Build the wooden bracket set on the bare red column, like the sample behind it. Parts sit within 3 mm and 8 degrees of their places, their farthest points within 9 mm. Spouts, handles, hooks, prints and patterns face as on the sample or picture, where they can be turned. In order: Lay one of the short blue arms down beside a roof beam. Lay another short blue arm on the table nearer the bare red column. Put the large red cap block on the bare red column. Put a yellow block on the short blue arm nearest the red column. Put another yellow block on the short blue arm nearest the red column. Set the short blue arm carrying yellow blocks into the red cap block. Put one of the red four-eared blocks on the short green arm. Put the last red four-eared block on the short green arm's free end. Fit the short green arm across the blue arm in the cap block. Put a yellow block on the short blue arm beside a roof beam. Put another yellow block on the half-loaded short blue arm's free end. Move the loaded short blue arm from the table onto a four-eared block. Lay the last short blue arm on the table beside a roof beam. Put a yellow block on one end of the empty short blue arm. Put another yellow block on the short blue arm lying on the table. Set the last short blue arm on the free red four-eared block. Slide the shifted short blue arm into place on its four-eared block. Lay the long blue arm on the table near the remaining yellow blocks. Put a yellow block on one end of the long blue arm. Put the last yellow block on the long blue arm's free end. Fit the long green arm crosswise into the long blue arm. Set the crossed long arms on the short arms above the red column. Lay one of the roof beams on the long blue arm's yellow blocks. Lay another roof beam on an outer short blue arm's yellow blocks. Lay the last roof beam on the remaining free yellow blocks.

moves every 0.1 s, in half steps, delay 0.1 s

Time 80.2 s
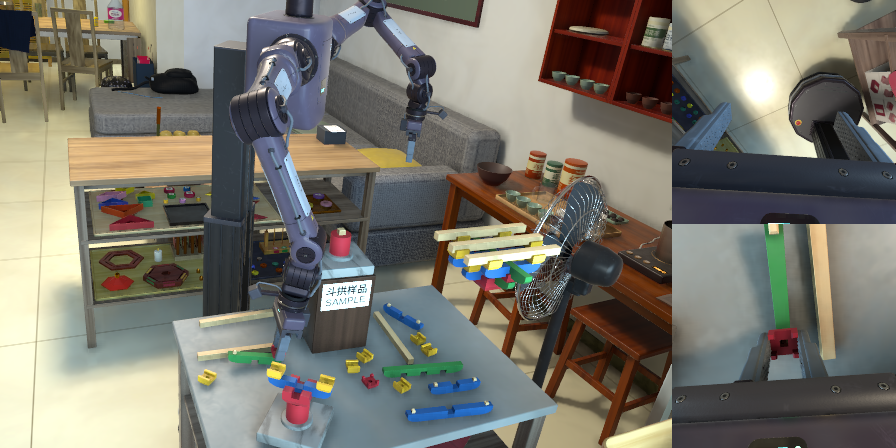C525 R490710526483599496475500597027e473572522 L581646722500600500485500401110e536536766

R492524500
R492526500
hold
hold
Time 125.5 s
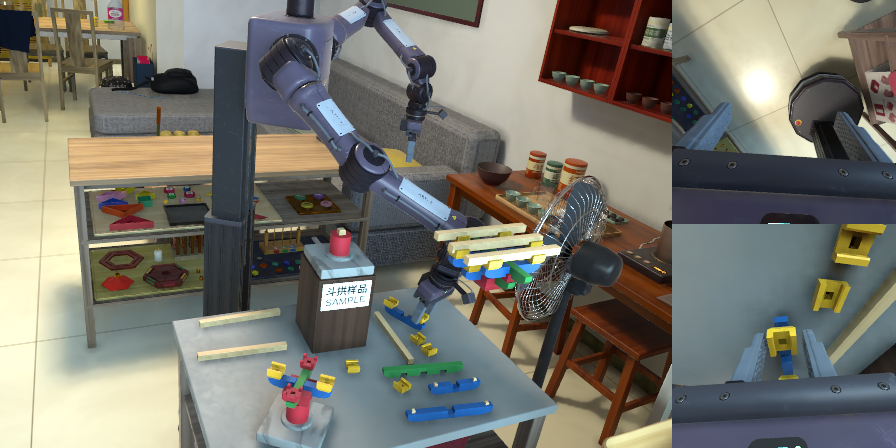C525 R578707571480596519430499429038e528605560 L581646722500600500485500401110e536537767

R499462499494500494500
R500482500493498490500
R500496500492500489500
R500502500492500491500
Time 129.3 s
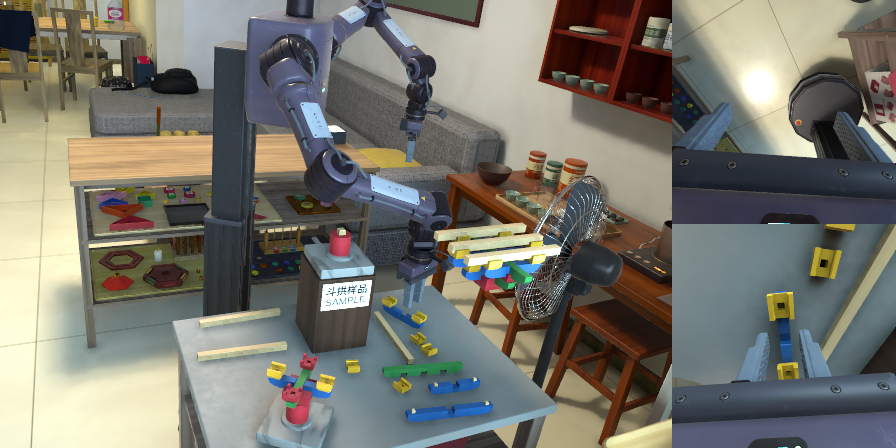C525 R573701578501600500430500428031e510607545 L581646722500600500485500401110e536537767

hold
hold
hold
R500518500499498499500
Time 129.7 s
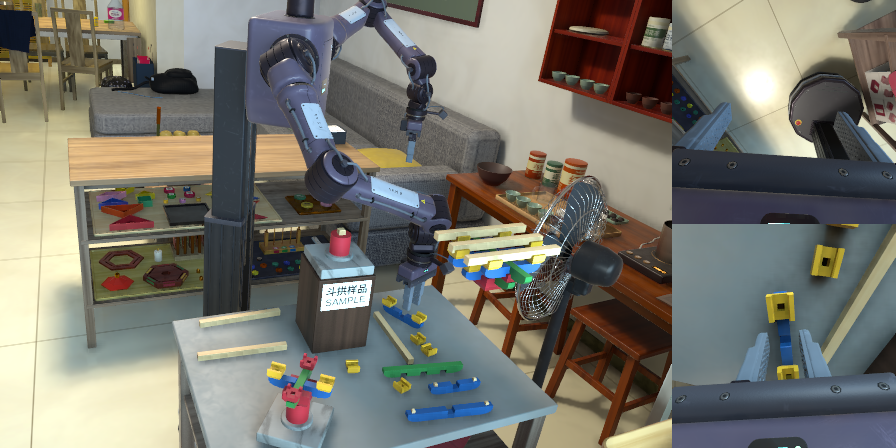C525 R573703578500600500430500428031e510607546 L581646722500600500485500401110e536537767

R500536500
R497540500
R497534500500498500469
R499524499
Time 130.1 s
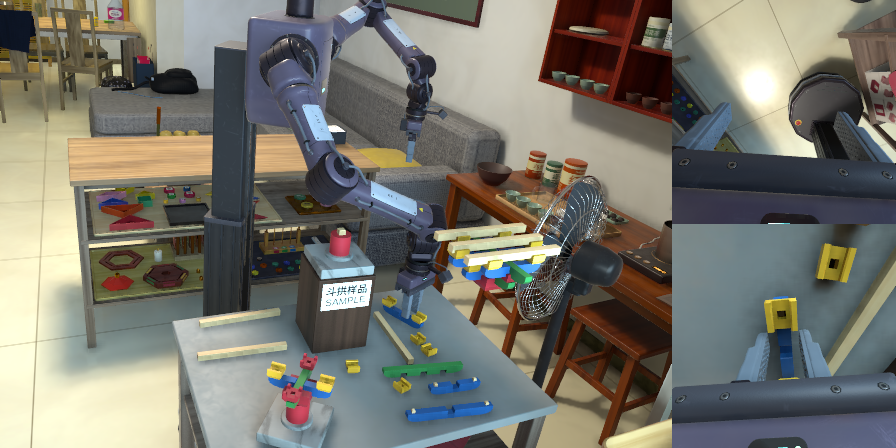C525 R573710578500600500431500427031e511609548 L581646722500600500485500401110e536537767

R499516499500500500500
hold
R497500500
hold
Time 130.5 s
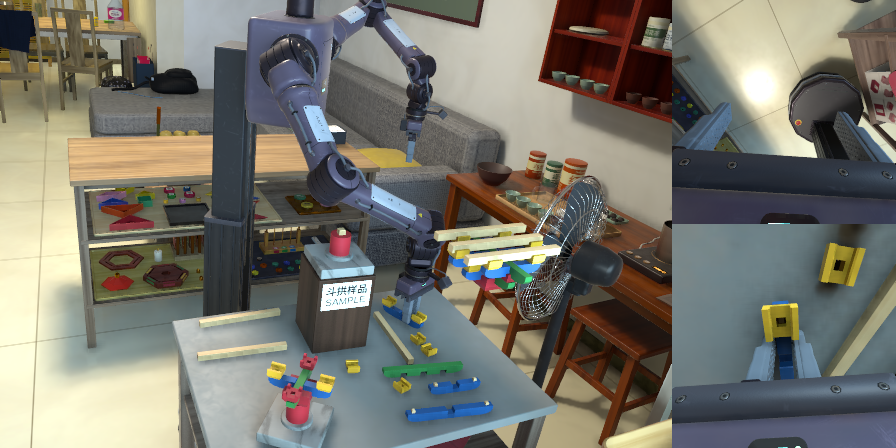C525 R573713578500600500431500427015e511610550 L581646722500600500485500401110e536537767

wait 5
R499500499
hold
hold
hold
R500486500
R500472500
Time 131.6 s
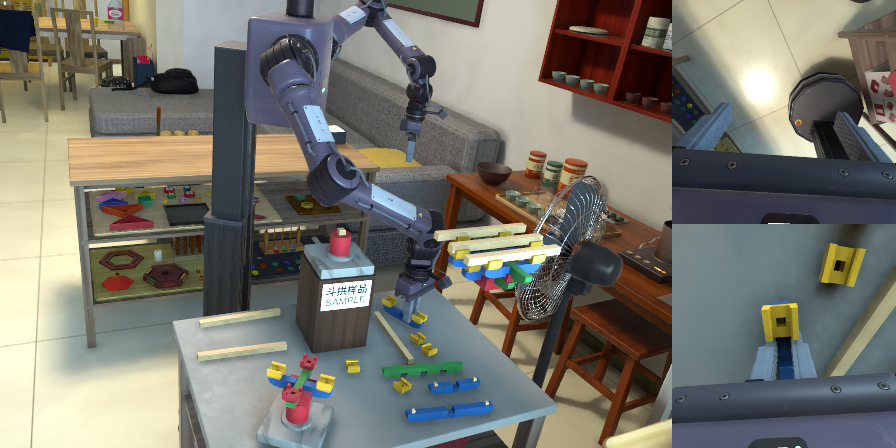C525 R573713578500600500431500427014e511610550 L581646722500600500485500401110e536537767

R499458499
R496446499
R497438497500502497500
R499432493
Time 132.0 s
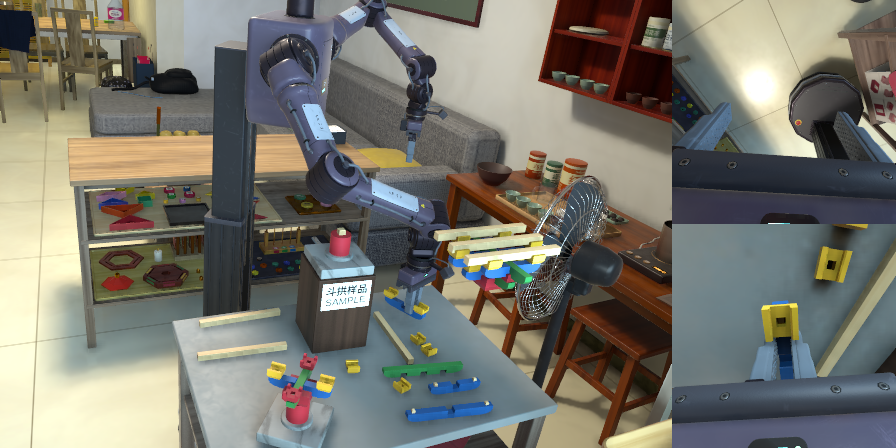C525 R573704578500600500431500427014e510608547 L581646722500600500485500401110e536537767

R500416483500498494500
R499402476500494489500
R499398470502494487500e481440452
R498400469500492489500e485426450
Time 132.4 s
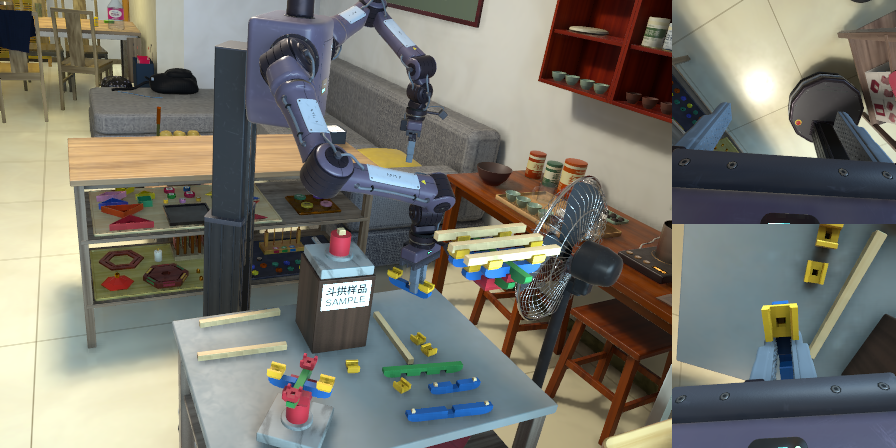C525 R573686574506600499432504426014e506601539 L581646722500600500485500401110e536537767

R496400465499492487500e479422453
R491404459500492486500e465428459
R485408450500492486500e447436463
R478416443500492486500e435438468
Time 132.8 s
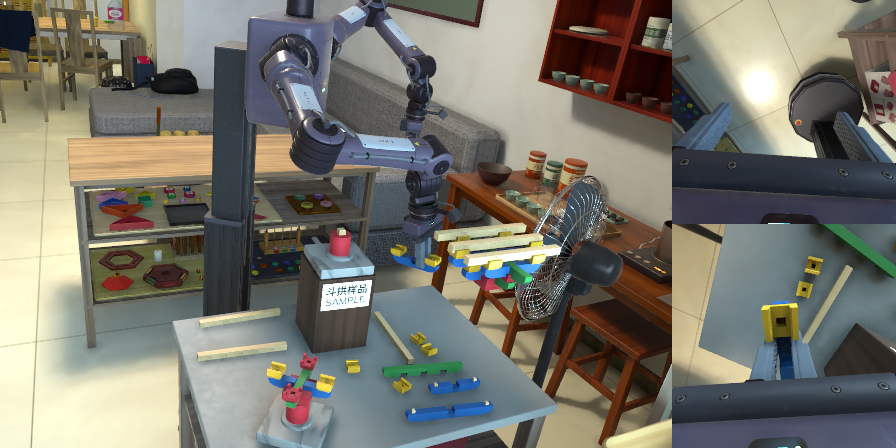C525 R573664566516599500438510422014e499584528 L581646722500600500485500401110e536536767

R468426433499492487500
R461438426499490487500
R456452420497488489500
R451462416496488490500
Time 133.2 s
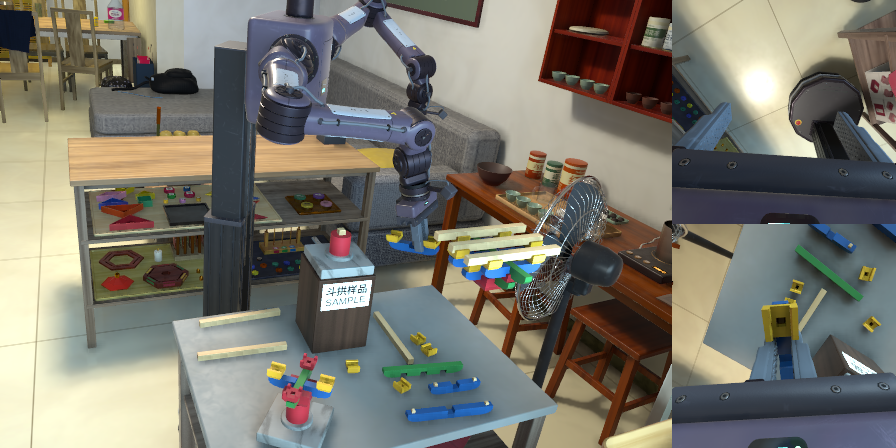C525 R566647552527596501445516418014e481568522 L581646722500600500485500401110e536537767

R449468413496486496500
R449472413494484500500
R449478410494484503500
R447486409494484506500
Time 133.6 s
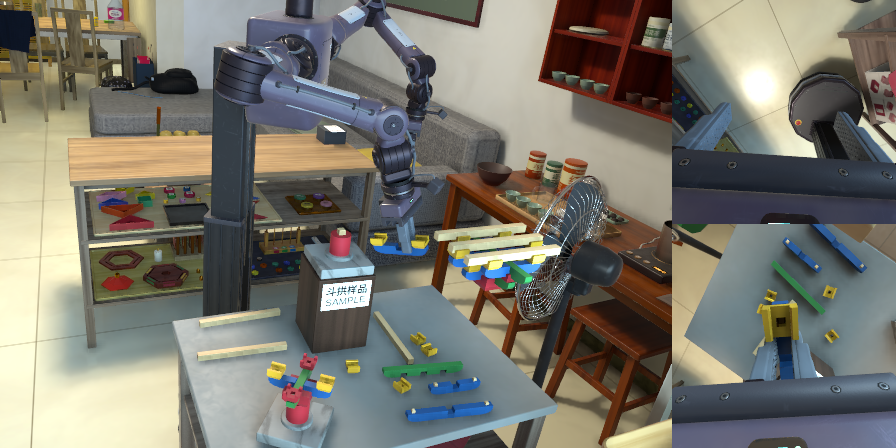C525 R556640532530595500455515412014e463553523 L581646722500600500485500401110e536537766

R443494410497488508500
R440502413497492511500
R436512417497492514500
R430522423497492517500
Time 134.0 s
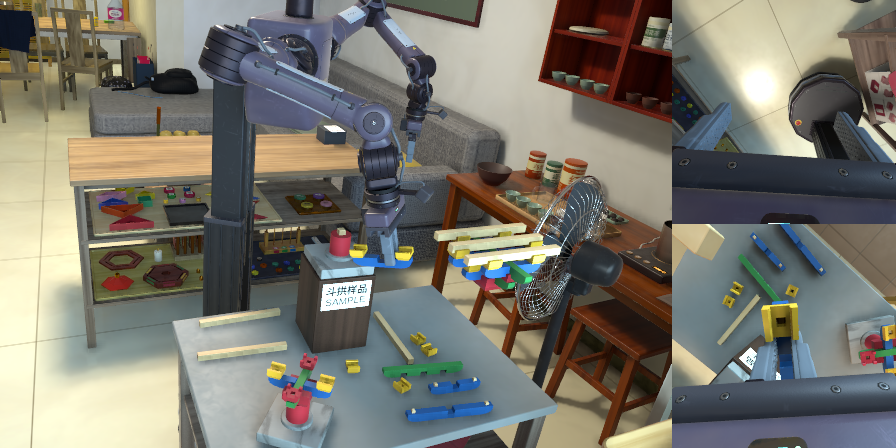C525 R543639512524597501463510408014e457546526 L581646722500600500485500401110e536537766

R424534431497492517500
R423546441497492517500
R426556450498492516500
R430566457498492516500
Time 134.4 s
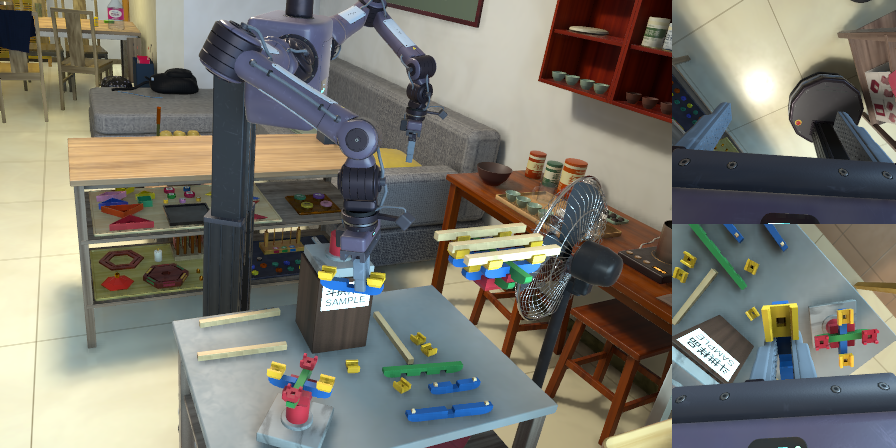C525 R528646496512599500468504405014e459545526 L581646722500600500485500401110e536537766

R441576463498494513500
R455586474498494510500
R470582484499496507500
R482568493499498504500
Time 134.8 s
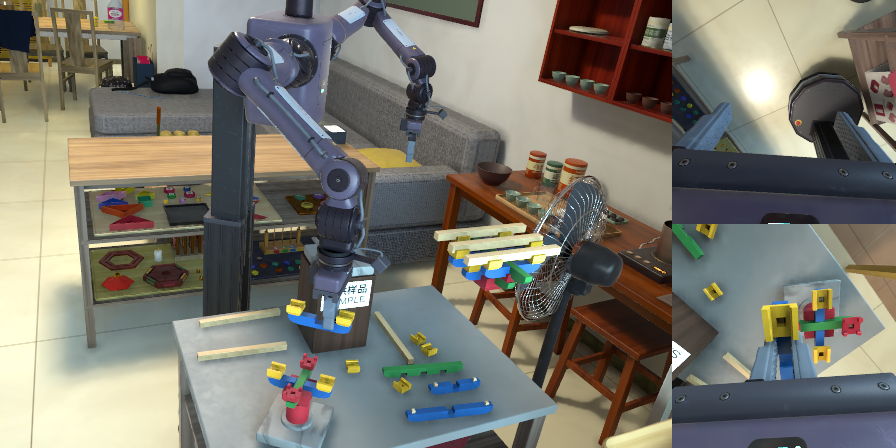C525 R515664487502600500473501404014e464551523 L581646722500600500485500401110e536537766

R489550500
R493532504
R496514504
hold
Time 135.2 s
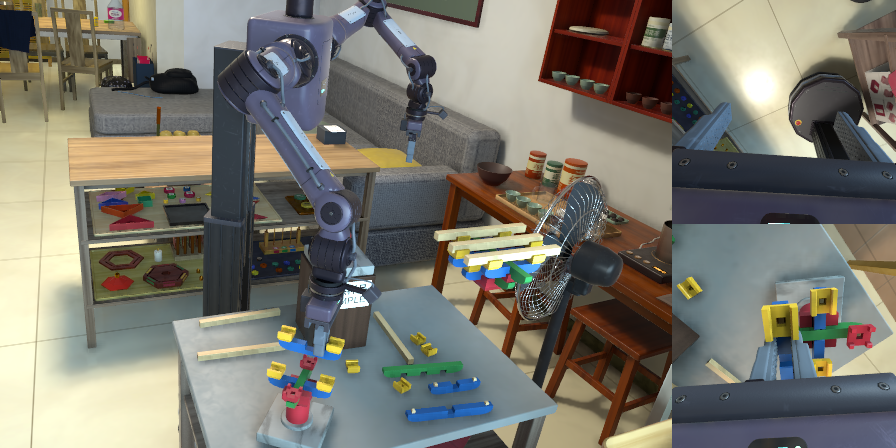C525 R512676486500600500474500403014e468557522 L581646722500600500485500401110e536537766

R500496503
hold
R500498503
R500504503
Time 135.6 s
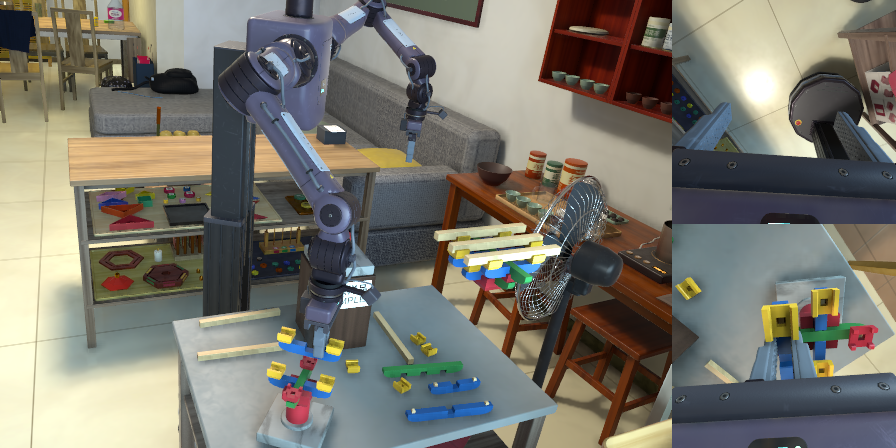C525 R512677486500600500474500403014e468557522 L581646722500600500485500401110e536537766

R500510506
R499514504
R499516501
R499512501
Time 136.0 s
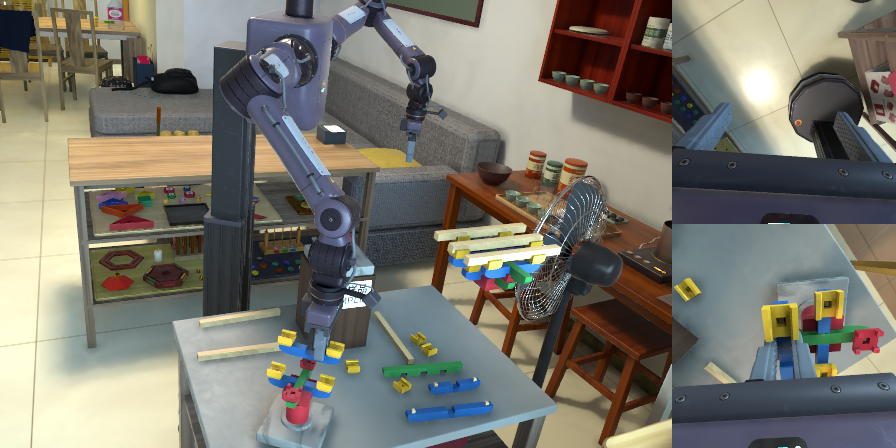C525 R512679486500600500474500403014e469559522 L581646722500600500485500401110e536537766

R499506504
hold
hold
hold
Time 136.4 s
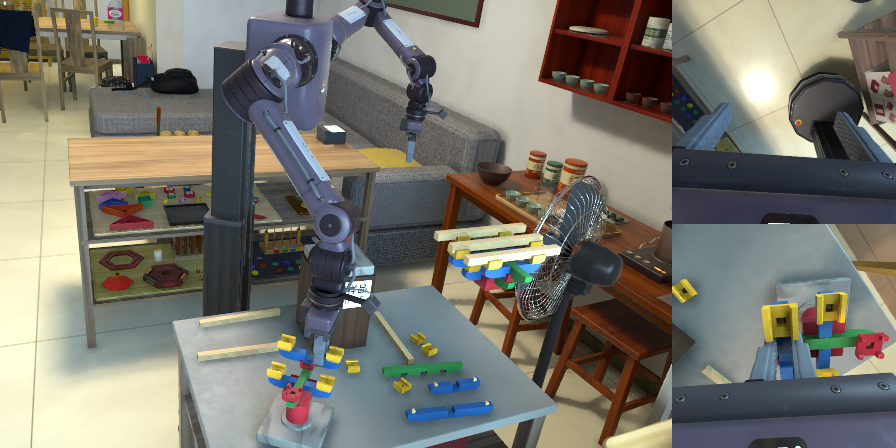C525 R512681486500600500474500403014e470560522 L581646722500600500485500401110e536537766

hold
hold
R499496504
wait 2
R500498506503500500511
hold
R499498504500500500500
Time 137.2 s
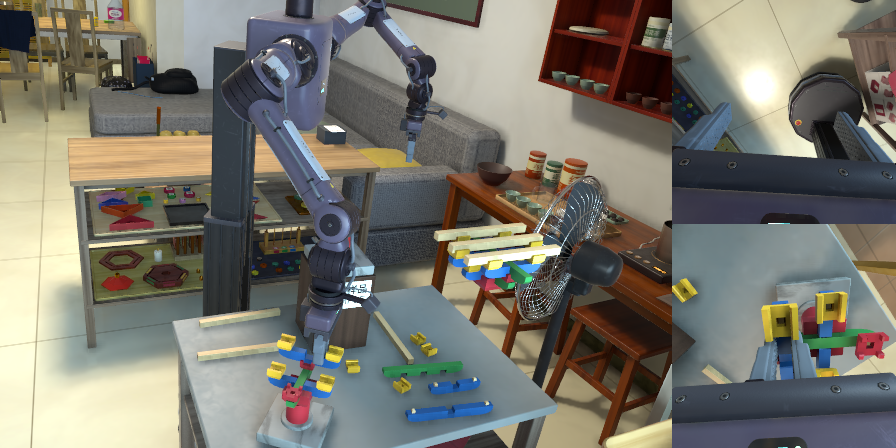C525 R512681486500600500474500403014e470560522 L581646722500600500485500401110e536537766

hold
hold
hold
hold
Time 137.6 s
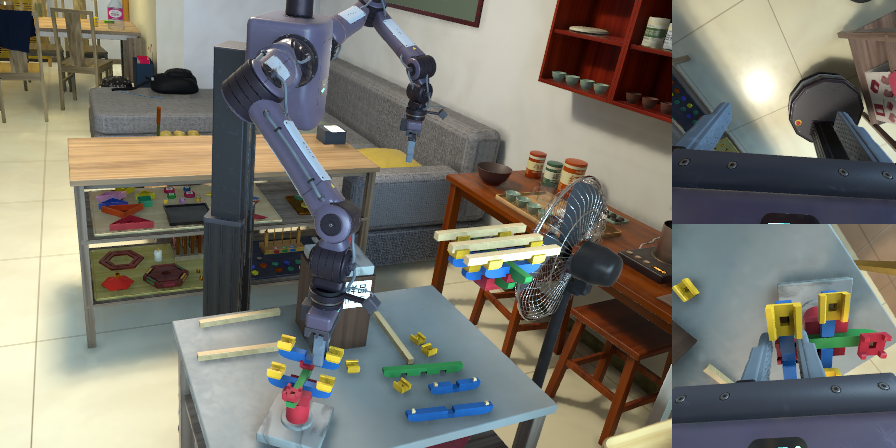C525 R513681487500600501474500403025e470561522 L581646722500600500485500401110e536537766

R499498501
hold
R499498501
hold
R499498501
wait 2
R499472501
R501448501499498499506
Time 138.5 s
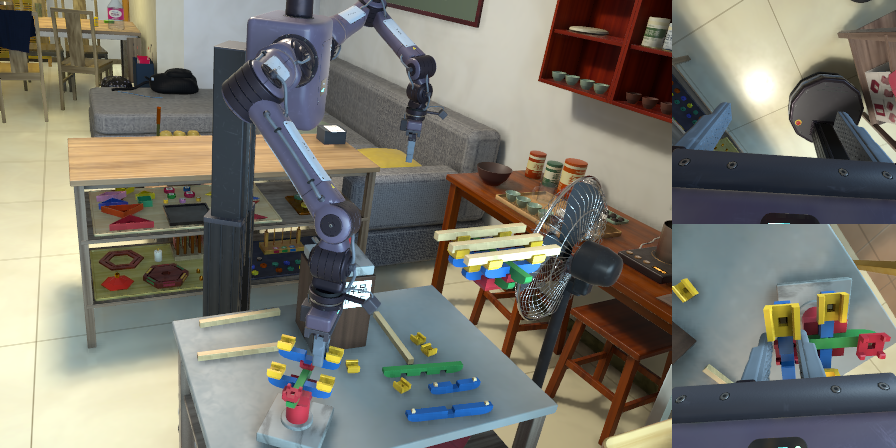C525 R513681487500600501474501403025e470561522 L581646722500600500485500401110e536537766

R520446497499494493500
R544460493502488487500
R572484485502480482500
R598510480500478477500
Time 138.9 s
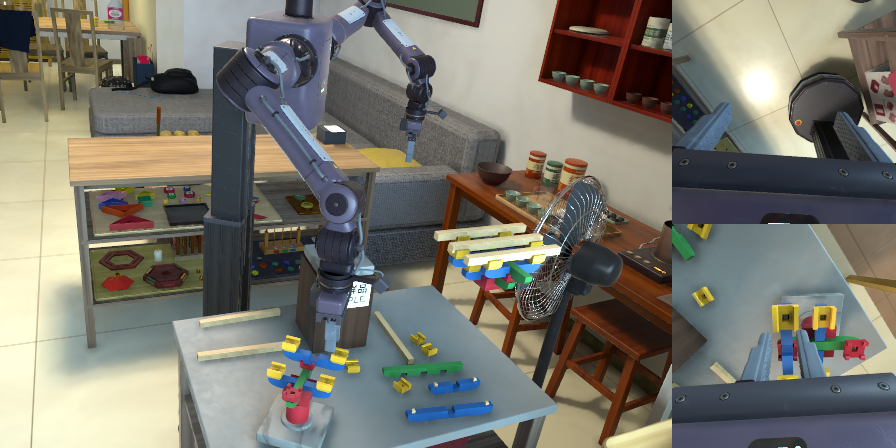C525 R520671485507600501481502402031e467556522 L581646722500600500485500401110e536537766

R605528481500478477500
R599538490499476479500
R588552509499476479500
R576562529499476476500
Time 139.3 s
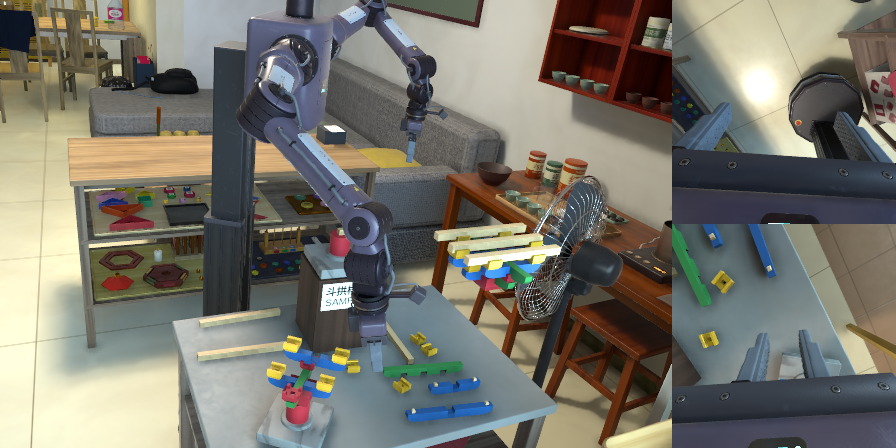C525 R543678482523597504500504400031e476570522 L581646722500600500485500401110e536537766

R563564547499476476500
R560560561499478476500
R570548566499478476500
R578534566500478477500
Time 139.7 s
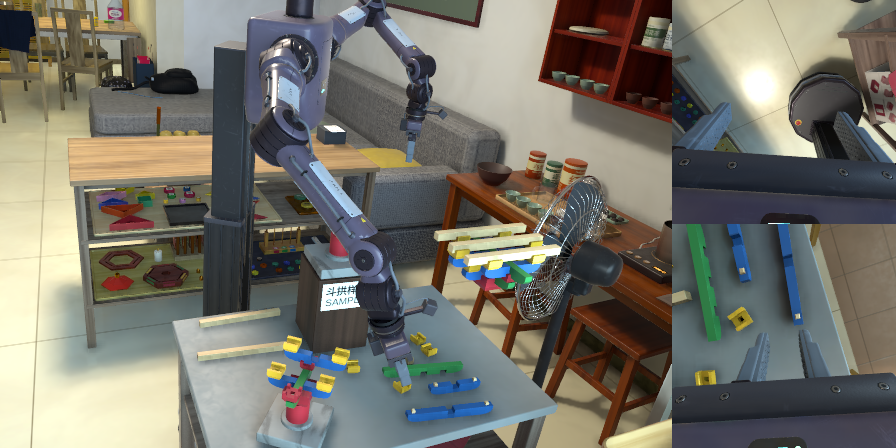C525 R558693493539592510519503402031e483581524 L581646722500600500485500401110e536537767

R584524566500484483500e544536519
R584520563500490489500
R573518555
R556520546
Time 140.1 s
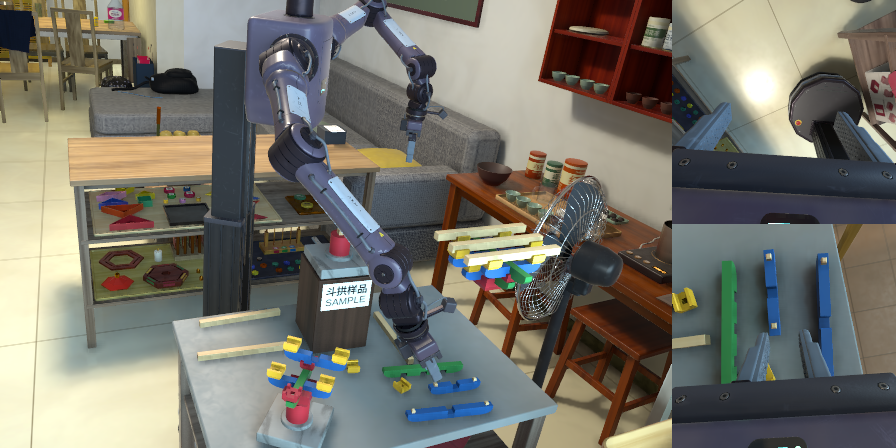C525 R577699506548587515529500404031e492590528 L581646722500600500485500401110e536536766

R536520532
R518518519
R506510509
hold
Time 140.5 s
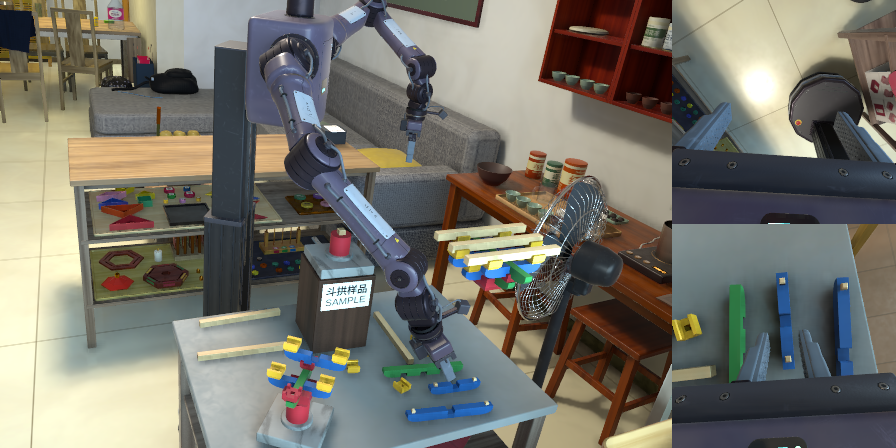C525 R585703512547587515529500404031e499595533 L581646722500600500485500401110e536536767

hold
hold
R499516499
R497532497
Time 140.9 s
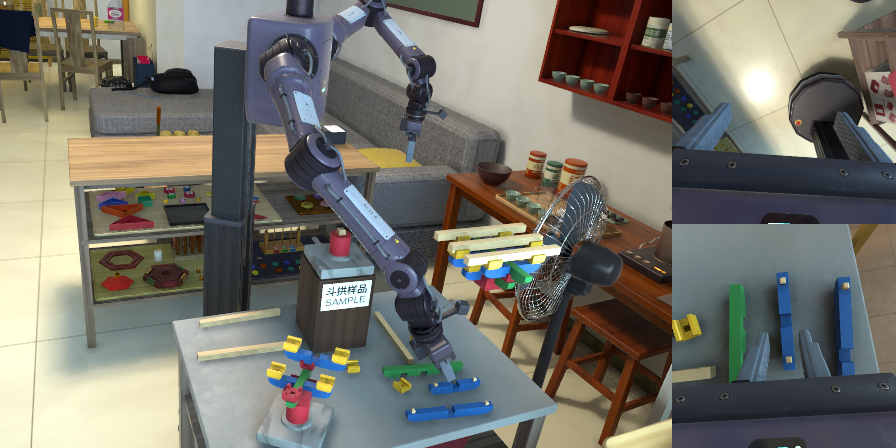C525 R585704512548587515529500404031e500596533 L581646722500600500485500401110e536536767

R500536500
R499532499499500499469
R499524501
R496514501
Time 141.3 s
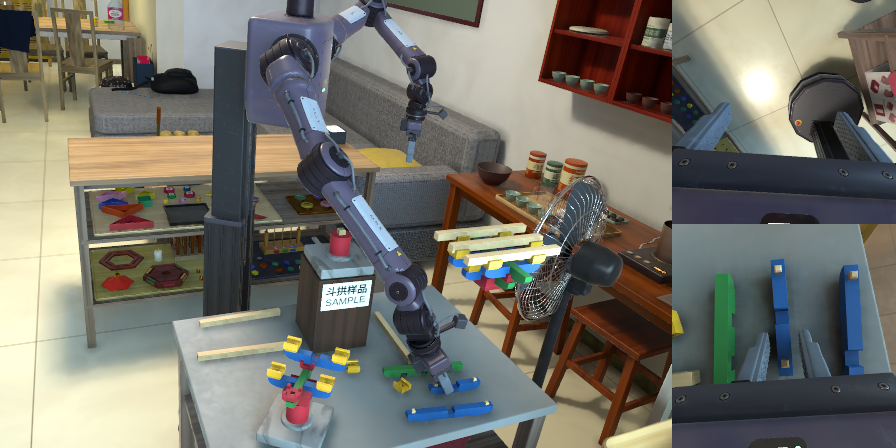C525 R585712511548587515529500404031e506601539 L581646722500600500485500401110e536536766

hold
hold
hold
R497498503
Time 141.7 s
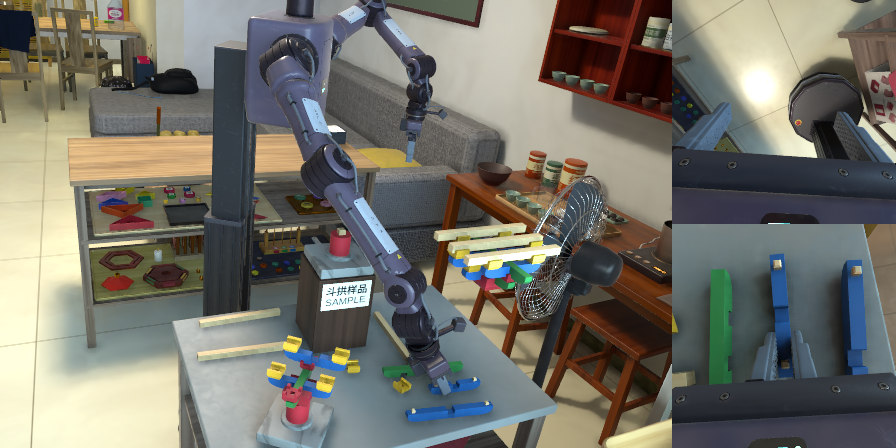C525 R585714511548586515529500404014e508603541 L581646722500600500485500401110e536536767

hold
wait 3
R496486501
R496470501
R499454501
